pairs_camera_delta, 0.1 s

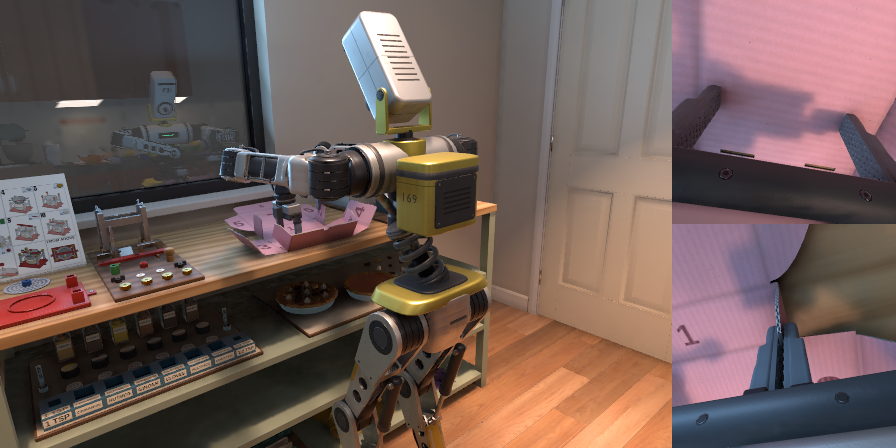R -60 -67 1672, -6 90 42, 82 -19 54, 3. L -153 45 1506, 8 95 29, 57 20 -80, 109. Base. Camera 453, -4 -96 -27

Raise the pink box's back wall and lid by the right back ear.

R: position x=+14 y=+3 z=-21 rotation rx=+0.8 ry=-0.7 rz=+0.6 grip=+1 | L: position x=+1 y=+16 z=+3 rotation rx=-0.5 ry=+0.3 rz=-0.7 grip=+1 | base forward=+0 left=+0 turn_left=+0.0
